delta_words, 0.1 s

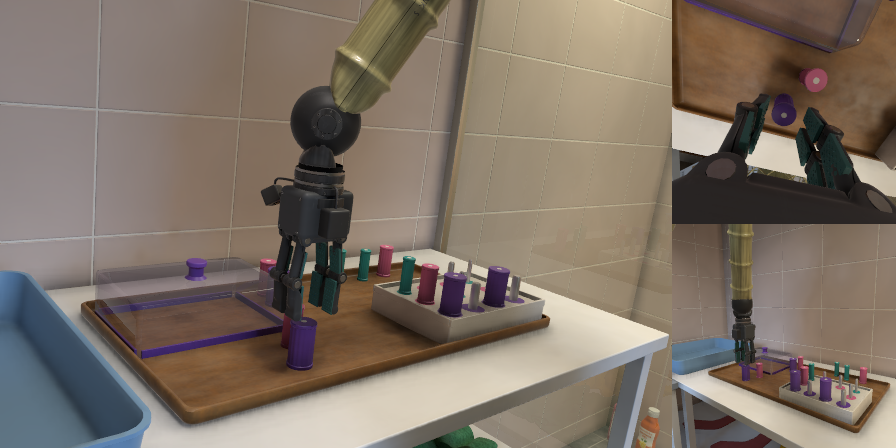R -9 274 783, 0 100 1, 78 0 63, 46. Camera 372, 2 21 98, 99 -11 0

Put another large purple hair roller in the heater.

R down 19 tipaway 0
